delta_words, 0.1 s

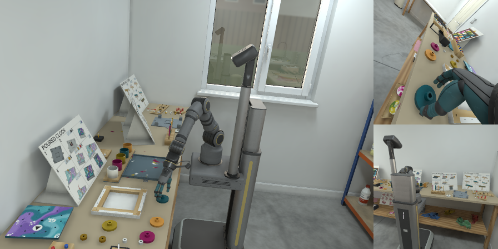R -36 771 1182, 0 100 0, -51 0 -86, 57, tips 13 4 105, 17 75 106, 3 73 105. Base. Camera 1625, 3 34 94, 100 -9 0

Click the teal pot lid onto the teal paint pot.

R left 1 down 12 tipaway 0 close 19t500511500i500490500m500491500 B500500500
